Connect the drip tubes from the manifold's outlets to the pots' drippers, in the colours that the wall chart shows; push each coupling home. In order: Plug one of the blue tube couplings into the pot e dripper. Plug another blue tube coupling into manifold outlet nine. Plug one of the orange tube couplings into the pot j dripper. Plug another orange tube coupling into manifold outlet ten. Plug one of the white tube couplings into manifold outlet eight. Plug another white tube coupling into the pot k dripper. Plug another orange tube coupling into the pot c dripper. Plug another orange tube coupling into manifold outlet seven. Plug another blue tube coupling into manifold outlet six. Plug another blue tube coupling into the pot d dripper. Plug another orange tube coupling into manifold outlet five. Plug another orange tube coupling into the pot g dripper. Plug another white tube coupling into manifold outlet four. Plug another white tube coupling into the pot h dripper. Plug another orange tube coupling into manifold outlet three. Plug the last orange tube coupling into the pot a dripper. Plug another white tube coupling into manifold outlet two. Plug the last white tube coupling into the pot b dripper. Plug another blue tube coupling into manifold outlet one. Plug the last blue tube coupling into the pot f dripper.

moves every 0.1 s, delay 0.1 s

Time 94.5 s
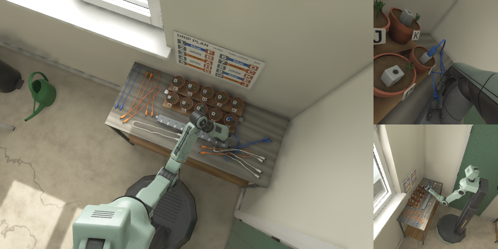C576 R543871328498599486598500482011t522535629i523578631m508552590r487549580e473843267

Ri501495500
Ri500495500
Rt500501500i500495500
Rt500502500i500495500
Rt500503500i501495500
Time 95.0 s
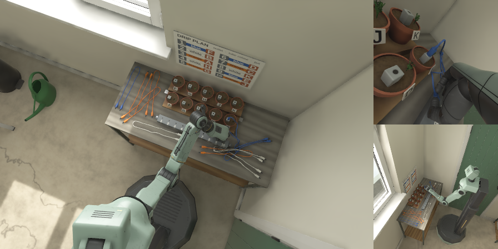C576 R543871328498599486598500482003t522539629i524570631m508552590r487549580e473843267

Rt500501499i500498499
Rt501507496i502493496m500500497r500500497
Rt501512493i502489492m500499496r500500496
Rt502514493i503488492
Rt502514494i503486493m500500496r500500497
